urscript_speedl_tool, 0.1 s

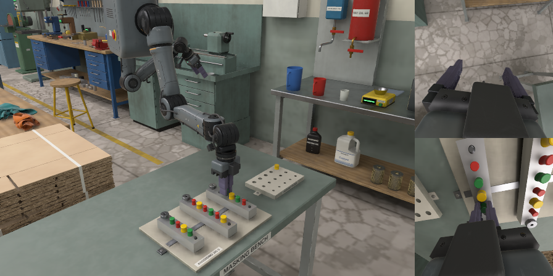R 52 637 1034, 0 100 0, -71 0 -70, 14. L -45 441 2000, 51 82 25, 44 0 -90, 94. Base. Camera 1526, -1 39 92, 100 2 0

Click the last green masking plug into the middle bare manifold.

speedl(in_tool([-0.004, -0.003, 0.031, 0.00, 0.00, 0.00]), a=5) # right
rq_move(255) # right
speedl(in_tool([0.000, 0.000, 0.000, 0.00, 0.00, 0.00]), a=5) # left
rq_move(0) # left
set_base([0.000, 0.000, 0.00])
